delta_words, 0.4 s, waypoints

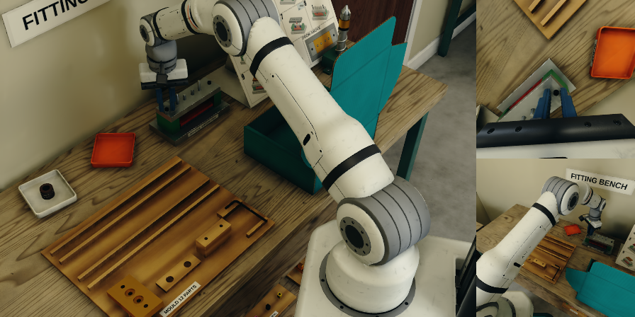R -176 969 1174, 0 100 1, -98 0 -17, 17. Base. Camera 1913, 0 70 71, 100 0 0

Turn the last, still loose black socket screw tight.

R right 0 ccw 5 B500500500
